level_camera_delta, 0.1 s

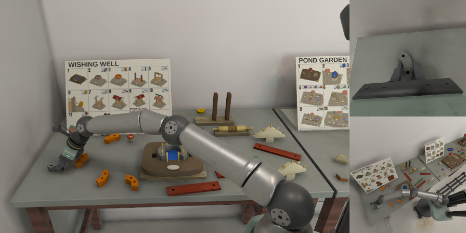R -466 695 871, -61 79 -2, -3 -1 100, 29. Camera 1611, 0 48 88, 100 1 0

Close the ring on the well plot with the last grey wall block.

R500499500500500500480
